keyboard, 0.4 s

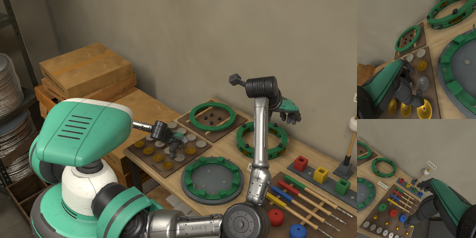R 240 690 856, 0 100 0, 73 0 68, 96, tips 15 -12 123, 21 106 124, 4 106 125, -13 107 122, -28 104 102. L -68 1061 1172, 0 100 1, -47 0 -88, 30, tips 16 -15 109, 16 -78 109, 6 -43 74, -10 -40 66, -21 -39 60. Base. Camera 1107, -4 60 80, 100 6 0

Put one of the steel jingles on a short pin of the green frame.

L> f8 s1 z2
